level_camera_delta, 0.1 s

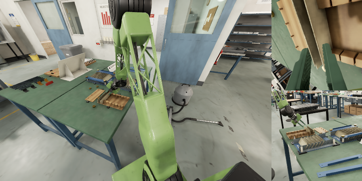R -268 543 682, -63 74 24, 69 67 -27, 21. Base. Camera 628, 0 60 80, 100 0 0

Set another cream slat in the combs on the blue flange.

R488517510500500500495 B500500500
